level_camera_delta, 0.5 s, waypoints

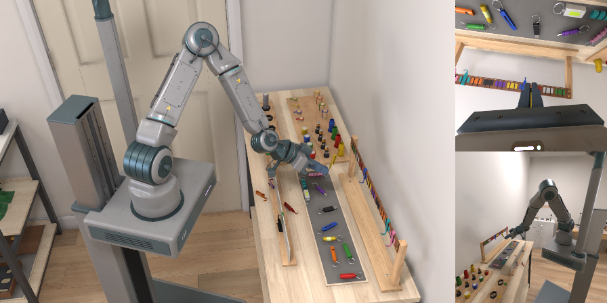R 228 1032 1181, 82 57 1, -15 20 97, 3. Base. Camera 1218, -5 62 78, 100 7 0

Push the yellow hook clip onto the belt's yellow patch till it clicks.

R558495436529506462497
